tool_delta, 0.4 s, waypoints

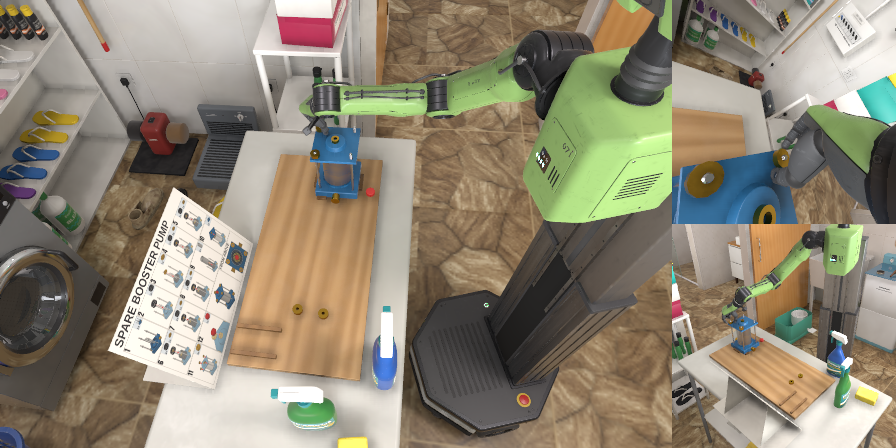R -111 962 951, 20 96 17, -64 0 77, 20, tips 15 22 124, 15 72 126, 7 44 74, -10 40 66. Base. Camera 1169, -6 84 54, 100 7 0

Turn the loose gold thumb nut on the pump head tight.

R500500500500499498497t500503501i500495500m500500500r500500500 B500500500
